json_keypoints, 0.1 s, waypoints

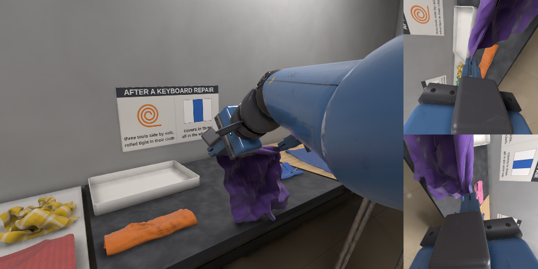R 347 -98 224, 83 -1 -56, 56 -1 83, 3. L 348 149 253, 82 -1 -57, -57 1 -82, 3. Base. Camera -51 424 388, 84 -50 -20, -52 -85 -4
{"right": {"points": [248.0, -96.7, 291.7, 340.5, -97.6, 214.4, 353.5, -97.8, 233.4]}, "left": {"points": [249.9, 150.8, 321.1, 342.0, 149.6, 243.3, 354.9, 149.4, 261.9]}, "base": [0.0, 0.0, 0.000]}

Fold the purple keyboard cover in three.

{"right": {"points": [250.6, -97.3, 290.9, 342.6, -98.2, 213.0, 356.0, -98.5, 232.4]}, "left": {"points": [253.9, 149.7, 320.8, 344.9, 149.5, 241.8, 358.5, 149.5, 260.9]}, "base": [25.0, -0.1, 0.000]}
